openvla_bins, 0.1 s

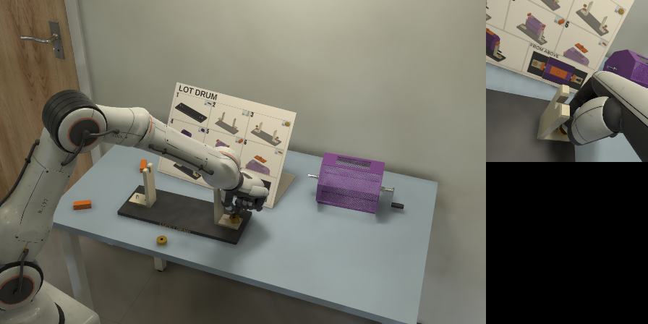R -25 149 1639, -16 77 61, 64 -40 66, 0, tips 33 71 168, 23 79 175, 9 63 91, -14 60 82, -31 59 74. Base. Camera 1116, 1 -82 -58

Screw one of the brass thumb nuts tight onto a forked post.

128 128 128 128 128 128 44 128 124 129 128 131 129 128 127 132 128 128 126 128 128 127 128 128 128
